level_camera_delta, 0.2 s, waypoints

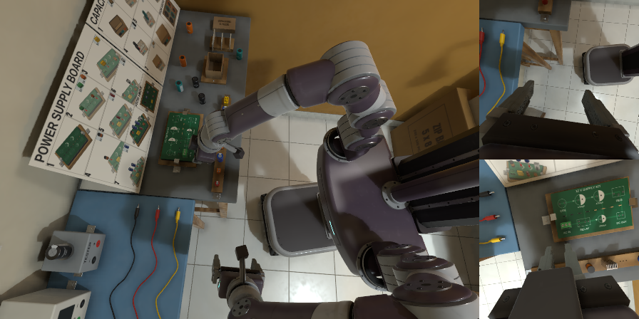R -88 687 253, -33 94 2, 7 0 100, 24. L 30 680 -59, -8 93 35, 99 13 -11, 94. Base. Camera 772, 6 94 33, 100 -6 0

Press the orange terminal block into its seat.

R540510481500500499499 L500500500500500500500 B500500500
